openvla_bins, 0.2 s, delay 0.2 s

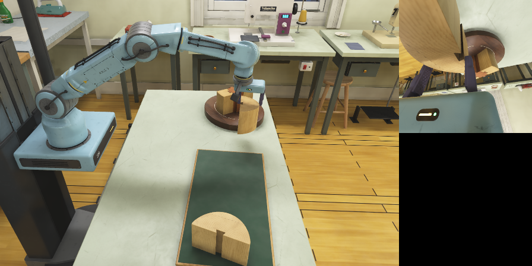R 153 -121 1113, 2 69 73, -99 -10 12, 67. Base. Camera 1558, 0 -82 -57

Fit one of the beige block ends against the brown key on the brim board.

135 97 151 131 172 153 205 128 128 128
